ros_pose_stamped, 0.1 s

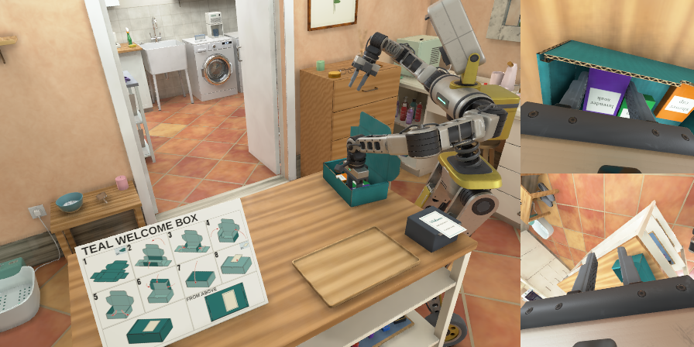R 393 -267 324, 44 7 -90, -90 0 -44, 32. L 444 152 25, 0 0 -100, 36 -93 0, 55. Base. Camera 681 1349 800, 9 -86 -49, -100 -7 -6
right_pose: {position: {x: 0.3933, y: -0.2674, z: 0.3236}, orientation: {x: -0.695, y: 0.682, z: -0.135, w: 0.183}}
right_gripper: {position: 0.0319}
left_pose: {position: {x: 0.4445, y: 0.1518, z: 0.0248}, orientation: {x: -0.983, y: -0.182, z: 0.001, w: 0.001}}
left_gripper: {position: 0.0550}
base: {forward: 0.0000, left: 0.0000, turn_left: 0.000}

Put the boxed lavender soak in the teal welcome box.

right_pose: {position: {x: 0.3935, y: -0.2674, z: 0.3239}, orientation: {x: -0.695, y: 0.682, z: -0.134, w: 0.183}}
left_pose: {position: {x: 0.4446, y: 0.1517, z: 0.0181}, orientation: {x: -0.983, y: -0.182, z: 0.001, w: 0.001}}
left_gripper: {position: 0.0461}
